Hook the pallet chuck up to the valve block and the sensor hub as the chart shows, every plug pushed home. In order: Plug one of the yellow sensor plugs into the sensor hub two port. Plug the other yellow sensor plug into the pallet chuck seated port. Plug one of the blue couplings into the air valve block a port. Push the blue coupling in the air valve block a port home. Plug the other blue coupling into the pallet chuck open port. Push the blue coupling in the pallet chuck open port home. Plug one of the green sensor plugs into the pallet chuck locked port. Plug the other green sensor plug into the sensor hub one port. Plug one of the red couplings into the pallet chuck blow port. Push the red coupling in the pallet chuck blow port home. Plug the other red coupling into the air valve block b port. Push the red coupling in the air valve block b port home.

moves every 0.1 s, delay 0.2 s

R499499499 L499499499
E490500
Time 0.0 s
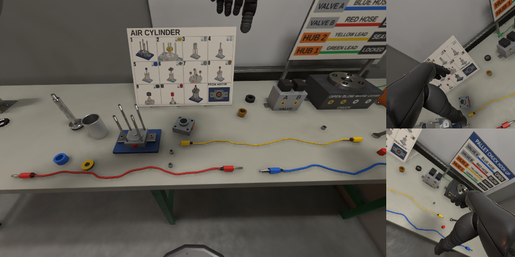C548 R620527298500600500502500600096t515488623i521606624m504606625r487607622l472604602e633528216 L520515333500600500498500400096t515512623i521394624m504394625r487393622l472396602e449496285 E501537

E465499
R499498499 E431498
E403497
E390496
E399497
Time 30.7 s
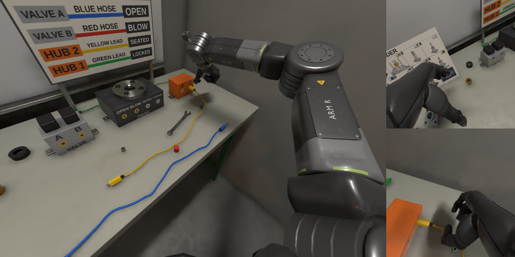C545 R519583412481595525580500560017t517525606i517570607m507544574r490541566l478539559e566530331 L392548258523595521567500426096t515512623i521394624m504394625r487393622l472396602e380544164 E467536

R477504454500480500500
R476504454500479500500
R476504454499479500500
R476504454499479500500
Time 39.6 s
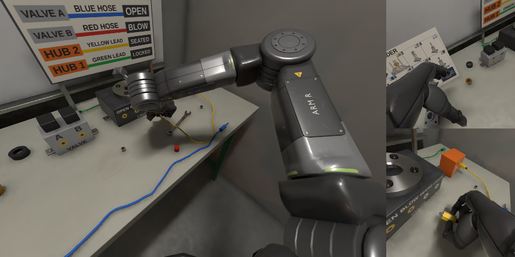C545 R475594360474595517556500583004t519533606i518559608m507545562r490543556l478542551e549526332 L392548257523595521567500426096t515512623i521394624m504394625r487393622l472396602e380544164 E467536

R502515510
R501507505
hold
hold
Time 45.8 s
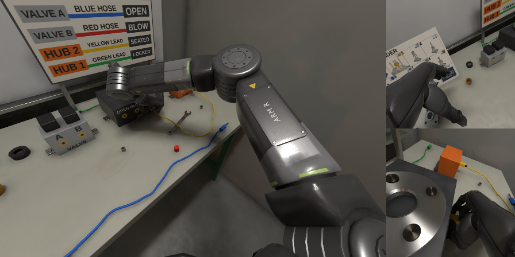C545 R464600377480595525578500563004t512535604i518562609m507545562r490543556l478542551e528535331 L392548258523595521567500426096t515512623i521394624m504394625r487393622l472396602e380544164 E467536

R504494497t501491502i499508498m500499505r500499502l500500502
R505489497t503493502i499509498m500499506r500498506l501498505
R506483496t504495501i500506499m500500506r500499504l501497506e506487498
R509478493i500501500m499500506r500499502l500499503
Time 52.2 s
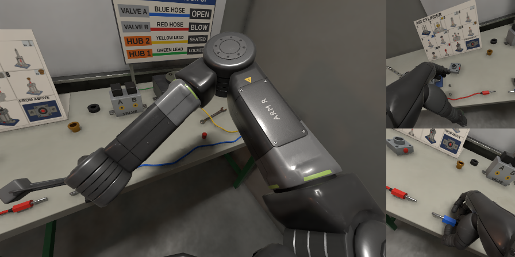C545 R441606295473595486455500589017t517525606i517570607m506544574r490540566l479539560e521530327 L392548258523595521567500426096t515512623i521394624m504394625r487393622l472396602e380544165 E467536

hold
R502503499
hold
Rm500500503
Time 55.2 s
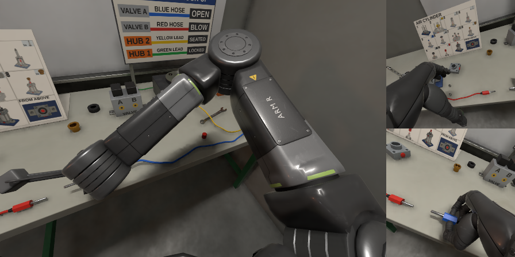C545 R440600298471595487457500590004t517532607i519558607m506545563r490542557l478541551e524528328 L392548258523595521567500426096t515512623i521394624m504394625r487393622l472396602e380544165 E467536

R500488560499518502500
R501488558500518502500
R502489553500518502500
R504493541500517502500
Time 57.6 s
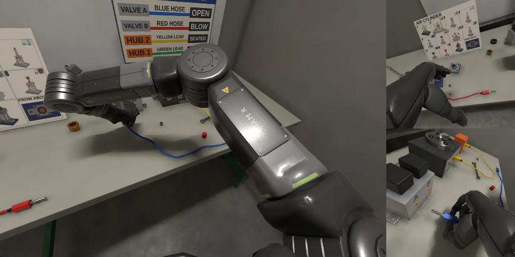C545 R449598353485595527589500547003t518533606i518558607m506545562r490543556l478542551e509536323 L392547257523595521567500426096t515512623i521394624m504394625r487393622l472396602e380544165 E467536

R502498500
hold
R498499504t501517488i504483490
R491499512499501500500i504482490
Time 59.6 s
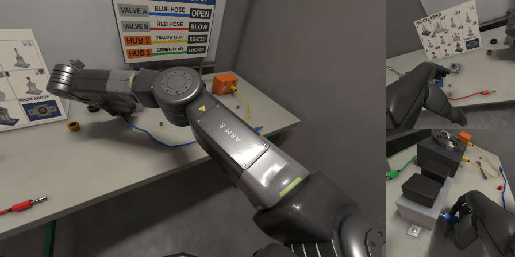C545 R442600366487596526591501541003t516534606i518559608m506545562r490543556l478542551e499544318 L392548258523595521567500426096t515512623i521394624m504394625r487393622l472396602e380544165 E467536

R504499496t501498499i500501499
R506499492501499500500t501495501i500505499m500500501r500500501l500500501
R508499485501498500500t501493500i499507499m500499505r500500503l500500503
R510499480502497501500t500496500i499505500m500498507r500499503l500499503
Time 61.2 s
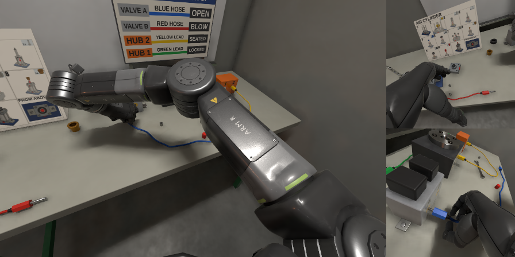C545 R445600359486595528590500544004t517532607i518560608m506544574r490540566l478539559e505541321 L392548257523595521567500426096t515512623i521394624m504394625r487393622l472396602e380544164 E467536

Rt500504500i500495500
R500499503i500501500
R499499506t500504500
R498499510t501504497i501494497m500500499r500500499
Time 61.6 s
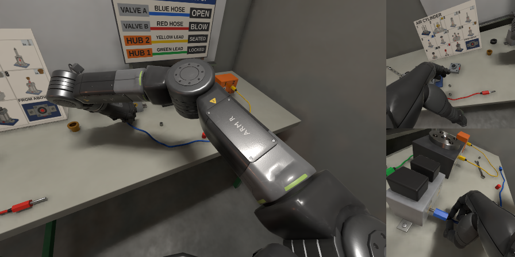C545 R445600360486595528590500544000t517535607i519555609m506544574r490540566l478539559e504541321 L392548257523595521567500426096t515512623i521394624m504394625r487393622l472396602e380544164 E467536

R497499512t502509494i503487493m500500497r500500497l501500498
R496498516t503514490i504482489
R495498518m500500497r500500497l501500497
R496498515t502514492m500500497r500500497
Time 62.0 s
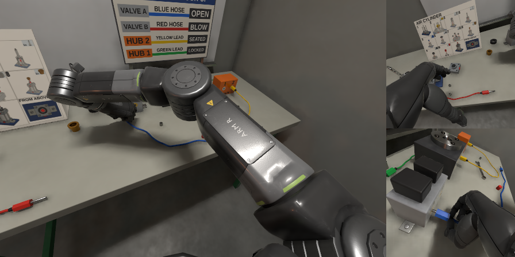C545 R444600363486595527590500544000t517537606i519555608m506544572r490540564l479540558e503542321 L392548258523595521567500426096t515512623i521394624m504394625r487393622l472396602e380544165 E467536

R498497511i503485491m500500497r500500497l500500498
Rm500500497r500500497l500500498
Ri503484491m500500497r500500497l500501498
hold
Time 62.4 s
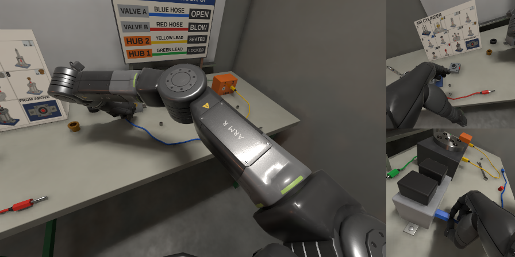C545 R443600365486595527590500544000t517537605i519555608m507544568r490540561l479540555e500544320 L392547258523595521567500426096t515512623i521394624m504394625r487393622l472396602e380544166 E467536

Ri503484490m500500498r500500498l500500498
R498498510t502509495i502490493m499500500r500501500l501500500
R499498509t501498499i500503498m500500505r500500503l501498503
R499498508t500489501i499513500m500500506r500500504l500499506
R500497507t499488502i497515501m500500506
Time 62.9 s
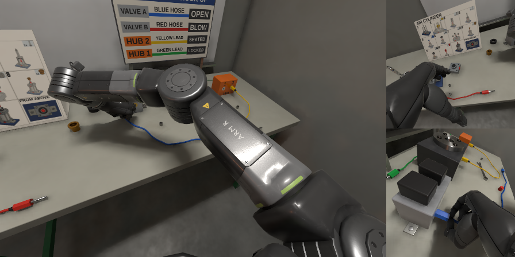C545 R443600365486595527590500544000t517537606i520555608m506544566r490540558l479540553e500544320 L392547258523595521567500426096t515512623i521394624m504394625r487393622l472396602e380544166 E467536

R501497505t500488502i497515502m500499504r500500502
R503498503t500495500i498510501m500500503r500500502l500500502
R503496496t500499500i500501500r500500502
R504491494i500498500r500500502
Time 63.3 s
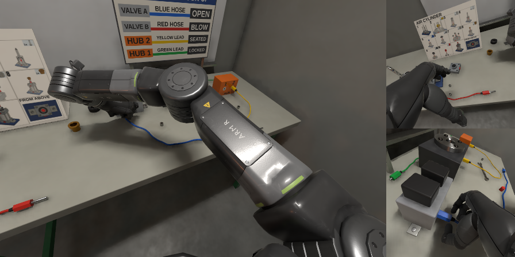C545 R443600365486595528590500544016t517525607i517569608m506543573r490540563l479539559e502543319 L392548258523595521567500426096t515512623i521394624m504394625r487393622l472396602e380544165 E467536

R504484493i500497500r500500502
R504479493
R506473488
R509469484
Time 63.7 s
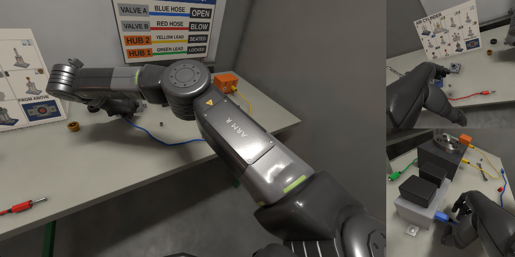C545 R444597364486595528590500544018t517524607i517570608m506544575r490540565l478539560e503541320 L392548257523595521567500426096t515512623i521394624m504394625r487393622l472396602e380544164 E467536

R511467480
R510470481e511476499
R507481487e504482497
Re502493498
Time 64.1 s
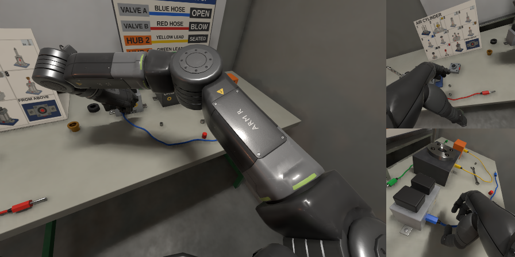C545 R446587358486595528590500544017t517524607i517569608m506544575r490540566l478539560e507534321 L392548257523595521567500426096t515512623i521394624m504394625r487393622l472396602e380544164 E467536

R502498499
hold
hold
B501497498
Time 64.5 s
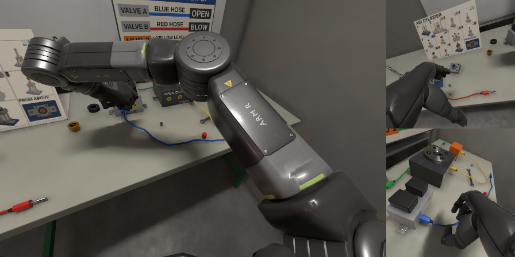C545 R448582355486595528590500544017t517524607i517569608m506544575r490540566l478539560e508529321 L392548257523595521567500426096t515512623i521394624m504394625r487393622l472396602e380544165 E467536

B505486493
B510471485
B514457478
B516449474
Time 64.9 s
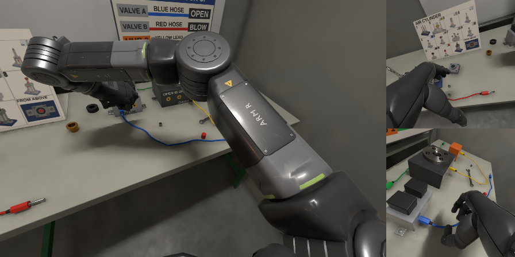C544 R448582355486595528590500544017t517524607i517569608m506544575r490540566l478539560e510529322 L393548258523595521567500426096t515512623i521394624m504394625r487393622l472396602e381544166 E467536

B517446473
B516451475
B512462480
B507478488
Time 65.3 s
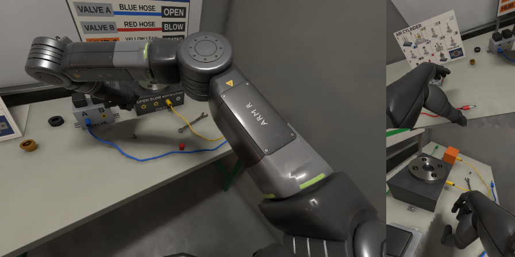C545 R448582355486595528590501544017t517524607i517569608m506544575r490540566l478539560e509529320 L393547258523595520567500426096t515512623i521394624m504394625r487393622l472396602e380544165 E467536

hold
L497500495
hold
hold
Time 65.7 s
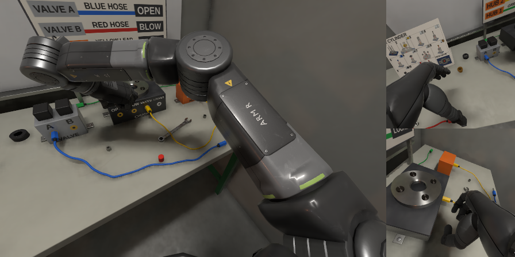C545 R447582354485595528590501544017t517524607i517569608m506544575r490540566l478539560e507529319 L392547256523595520567500426096t515512623i521394624m504394625r487393622l472396602e379544162 E467536

hold
hold
hold
hold
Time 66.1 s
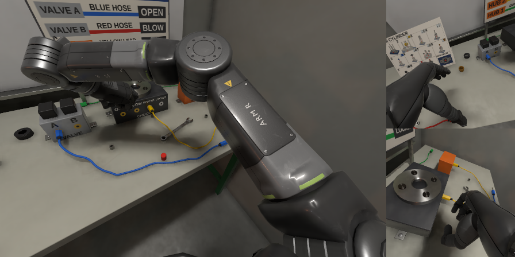C545 R448582355486595528590500544017t517524607i517569608m506544575r490540566l478539560e509529321 L393548258523595521567500426096t515512623i521394624m504394625r487393622l472396602e380544165 E467536

R515501496500507500500e505494501 L501499499
R530503494500515500500e511487502
R541504492500520500500e517484504
R541504491500521500500e515485503
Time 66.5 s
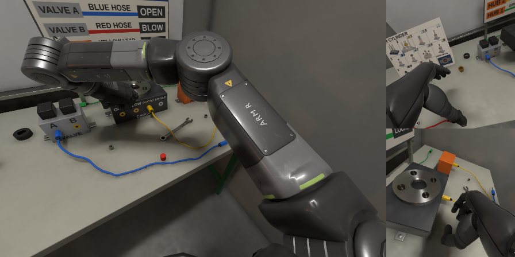C545 R449582355487595528591500542017t517524607i517569608m506544575r490540566l478539560e509529321 L392548257523595521567500426096t515512623i521394624m504394625r487393622l472396602e380544164 E467536

R540505490499522500500e516487503 Le502498498
R540504490499522500500e519491505
R541506490499521500500e519495507
R540504492500521500500e521490504
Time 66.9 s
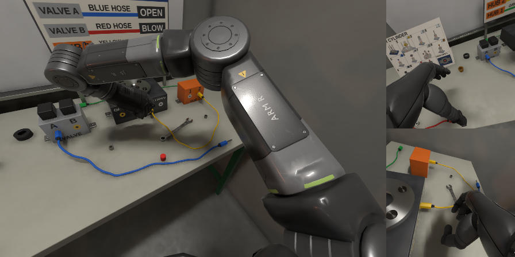C545 R464585352494595531599501516017t517524607i517569608m506544575r490540566l478539560e516523322 L392548258523595521567500426096t515512623i521394624m504394625r487393622l472396602e380544164 E467536

R540504492500521500500e520491504
R540504491499521500500
R540505490499521499500
R540505491499521499500
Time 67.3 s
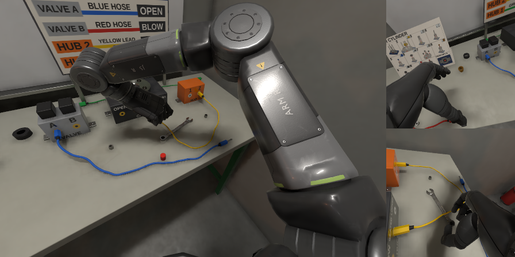C545 R479586348503595532599501488017t517524607i517569608m506544575r490540566l478539560e524519324 L392548257523595521567500426096t515512623i521394624m504394625r487393622l472396602e380544164 E467536

R540505492499521500500
R540505492499521500500
R540505492500521500500
R540504492500521500500
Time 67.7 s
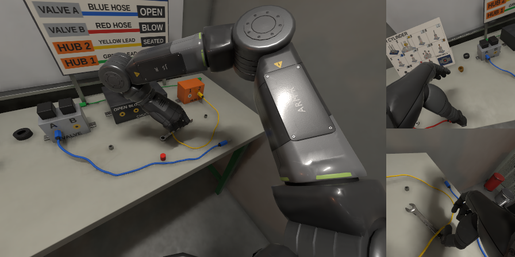C545 R494589345512595529592500461017t517524607i517569608m506544575r490540566l478539560e535519327 L392548257523595521567500426096t515512623i521394624m504394625r487393622l472396602e380544164 E467536

R540504492500521500500e534500502
R540505491499521500500
R539505491499521500500
R539505492499520500500e542511501
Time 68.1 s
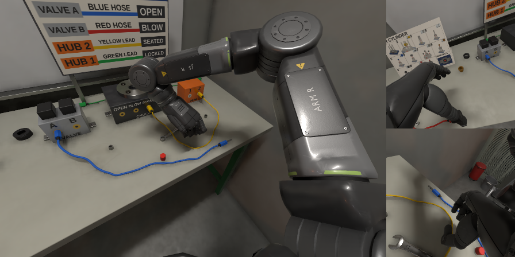C545 R510591341519595525578501437017t517524607i517569608m506544575r490540566l478539560e548520329 L392548257523595521567500426096t515512623i521394624m504394625r487393622l472396602e380544164 E467536

R539505493500520500500e541511499
R536504493500519500500
R524502495500513500500
R511501497
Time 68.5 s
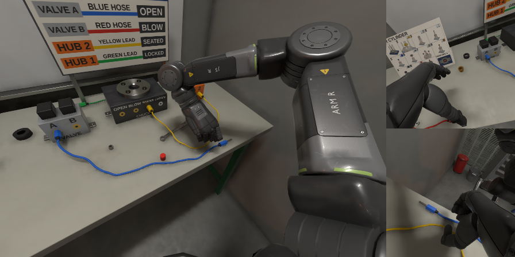C545 R524593338525595518558501419017t517524607i517569608m506544575r490540566l478539560e564523329 L392548257523595521567500426096t515512623i521394624m504394625r487393622l472396602e380544164 E467536

hold
hold
hold
R509508504500498500500
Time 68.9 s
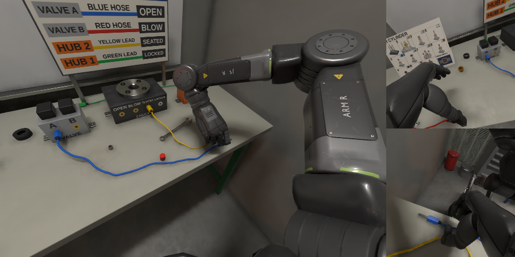C545 R530594337527595515548501413017t517524607i517569608m506544575r490540566l478539560e570524328 L392548257523595521567500426096t515512623i521394624m504394625r487393622l472396602e380544164 E467536

R518518508500497500500
R522525510500497500500
R519523508500497500500
R512520505
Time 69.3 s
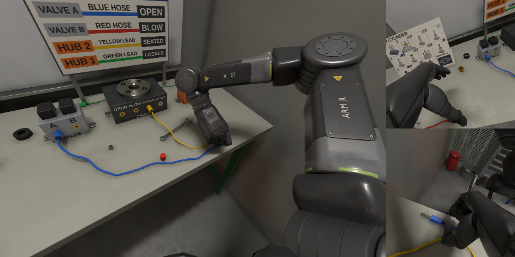C545 R533597338527595516550500414017t517524607i517569608m506544575r490540566l478539560e572526328 L392548257523595521567500426096t515512623i521394624m504394625r487393622l472396602e380544164 E467536

R506516502
R502515500
R501513500
R501509499
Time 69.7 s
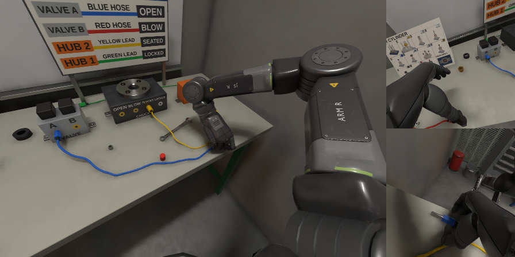C545 R538606341526595516552500415017t517524607i517569608m506544575r490540566l478539560e574530329 L392548257523595521567500426096t515512623i521394624m504394625r487393622l472396602e380544164 E467536

hold
Rt499500500
hold
hold
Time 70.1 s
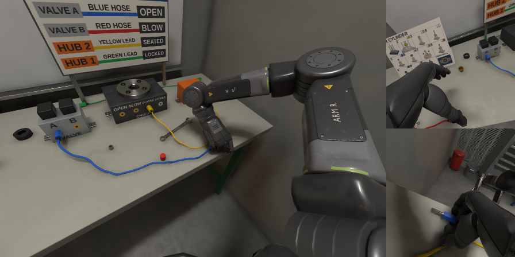C545 R538609341526595517552500415017t518524606i517569607m506544574r490540566l478539560e574531330 L392548258523595521567500426096t515512623i521394624m504394625r487393622l472396602e380544164 E467536

Rt499502501i500498501
Rt500505501i501496501
Rt500505500i501496500
Ri501495500
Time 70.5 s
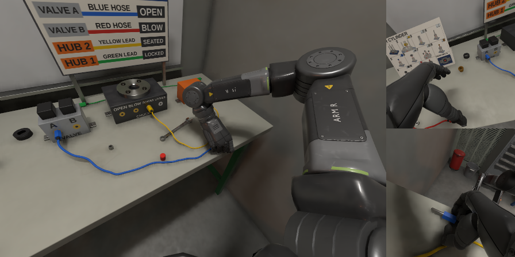C545 R538609341526595517552501415016t518524606i517568607m506544574r490540566l478539560e574531330 L392548258523595521567500426096t515512623i521394624m504394625r487393622l472396602e380544164 E467536

Ri500495500
Rt499502501
Rt499502501i500496501
Rt499503501i500496501
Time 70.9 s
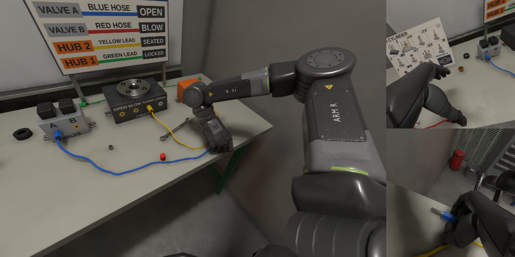C545 R538609341526595517552500415009t518529606i518562607m506544574r490540566l478539560e574531330 L392548258523595521567500426096t515512623i521394624m504394625r487393622l472396602e380544164 E467536

Ri500501500
Rt500505498i501496498m500500499r500500499l500500499
Rt501510495i502490494m500500497r500500497l501500497
Rt501515493i503485492
Rm500500497r500500497l501501497
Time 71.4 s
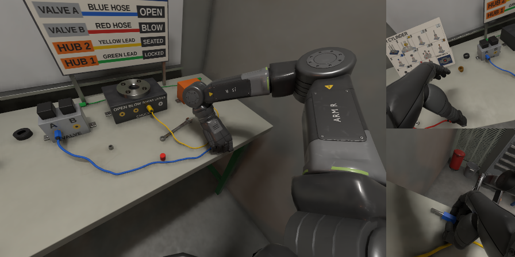C545 R538609341526595517552501415006t518531606i518561607m506544574r490540566l478539560e574531330 L392548258523595521567500426096t515512623i521394624m504394625r487393622l472396602e380544164 E467536

Rt501515494i502486494m500500497r500500497l501500497
Rt501515493m500500497l500500498
Rm500500497r500500497l500500498
Ri497487493m500500497l500500498
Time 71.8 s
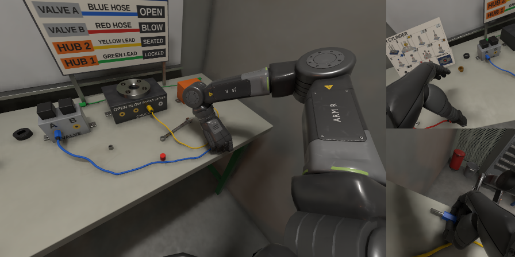C545 R538609341526595517552501415003t518533605i521558606m506544570r491540562l479540556e574531330 L392548258523595521567500426096t515512623i521394624m504394625r487393622l472396602e380544164 E467536

Rt503514493m500500497r499501497l500501498
hold
Rm500500497l500501498
R501496500
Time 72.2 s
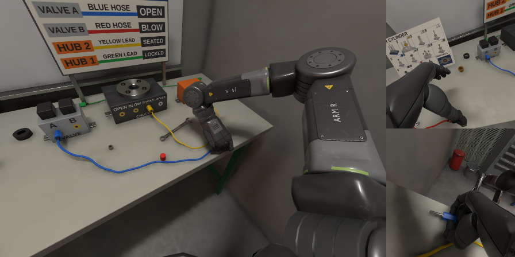C545 R538609341526595517552501415002t517534606i518558607m506544566r490540558l479540553e574531330 L392548258523595521567500426096t515512623i521394624m504394625r487393622l472396602e380544164 E467536

R501485500m500501498r500501499l500501499
R498475500500498500500t502513493i503487493l500501499e501488496
R492471498500495500500t501509495i501492496m500501499r500501499e497484496
R485474496500491500500t501506497i501494498r500501499e486485499
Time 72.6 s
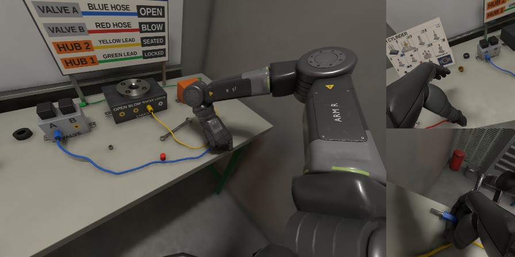C545 R538607341526595516553500415003t518533606i518558607m506544563r490541557l478541551e574531329 L392548257523595521567500426096t515512623i521394624m504394625r487393622l472396602e380544164 E467536

R478481495500485500500r500502499
R473486495500481500500
R470489495500479500500
R469490495500479500500
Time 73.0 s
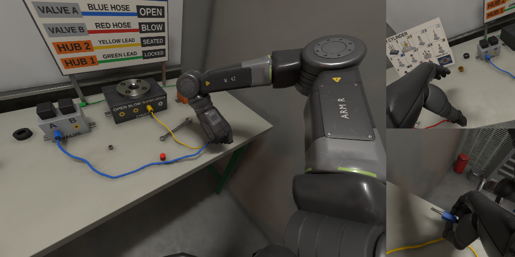C545 R533598340524595519562500421004t519533607i518559608m506545562r490542556l478542551e570525328 L392548257523595521567500426096t515512623i521394624m504394625r487393622l472396602e380544164 E467536

R469490494500479500500
R469491494500479500500
R469492495500479500500
R469493497500478500500e471490497
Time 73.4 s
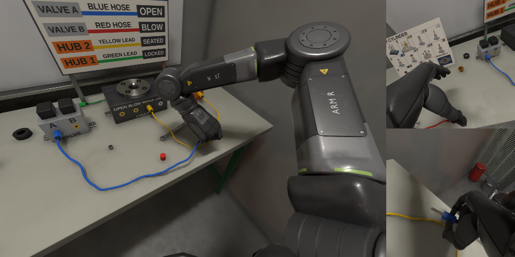C545 R521594338518595525581500442004t519533607i518559608m506545562r490543555l478542551e560522329 L392548257523595521567500426096t515512623i521394624m504394625r487393622l472396602e380544164 E467536

R469493497500478500500
R468493498500479501500
R466495498500479501500
R464497499500479500500
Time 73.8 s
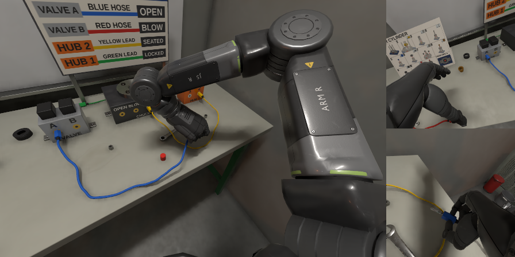C545 R508591337510595529595500467004t519533607i518559608m506545562r490543555l478542551e548518328 L392548257523595521567500426096t515512623i521394624m504394625r487393622l472396602e380544164 E467536

R462498500501479500500e467492491
R460499501500479500500e465488487
R459500502500479501500t500507496i501493496e468492488
R459501503500478501500t500506496i501493497e471499491
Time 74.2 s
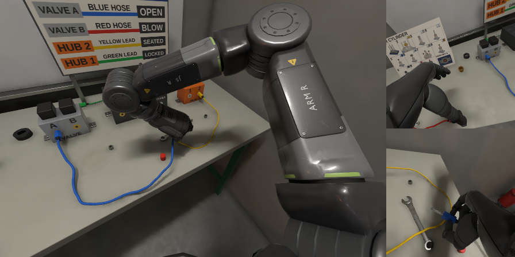C545 R494590337502595531600500495004t519533607i518559608m506545562r490543555l478542551e537517327 L392548257523595521567500426096t515512623i521394624m504394625r487393622l472396602e380544164 E467536

R459503503500478501500t500507496
R459503504500478501500t501509495i502491496e476507495
R459503504500479500500t501510494i502490494e478511497
R461506505501480501500t501512493i502488493
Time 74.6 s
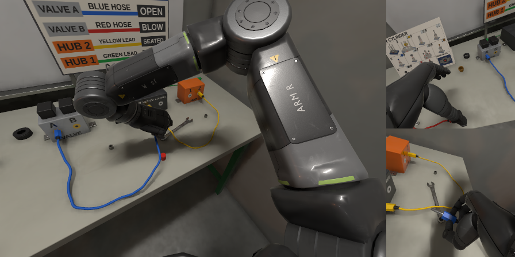C545 R477591338493595530597500523004t518533606i518559608m506545562r490543555l478542551e526515323 L392548257523595521567500426096t515512623i521394624m504394625r487393622l472396602e380544164 E467536

R464511508501483501500t501513492i502487493
R469516511501487501500t502515492i503486493
R474520514500492500500
R482518512500495500500
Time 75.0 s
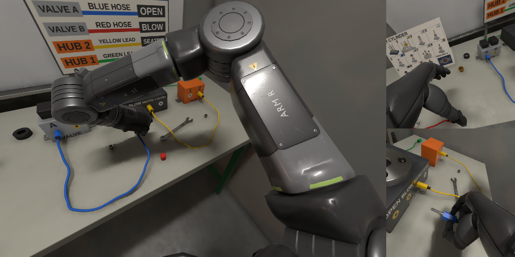C545 R461593340485595527588500548003t518533606i518558607m506545562r490543555l478542551e517519321 L392548257523595521567500426096t515512623i521394624m504394625r487393622l472396602e380544164 E467536

R492511507
hold
Rt501511494i502490495
Rt500506496i501494497
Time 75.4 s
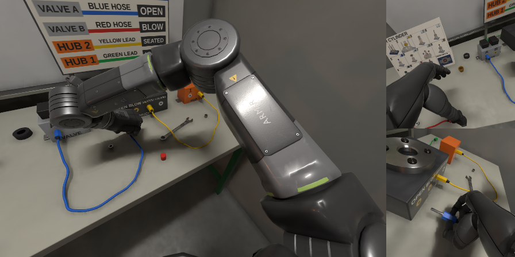C545 R453600344484595526584499555003t518533606i518558607m506545562r490543555l478542551e512525321 L393548257523595521567500426096t515512623i521394624m504394625r487393622l472396602e381544164 E467536

R501499500i501494498
hold
R499499504t501507496i502492497
R495498513499499500500i502492496
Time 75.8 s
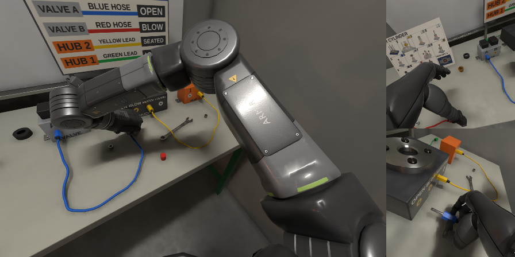C545 R453600344483595526584500555004t518533606i518559607m506545562r490543555l478542551e512525321 L393547257523595521567500426096t515512623i521394624m504394625r487393622l472396602e380544164 E467536

R492498520499498500500
R492498519
R493499514
R494499510500500500500
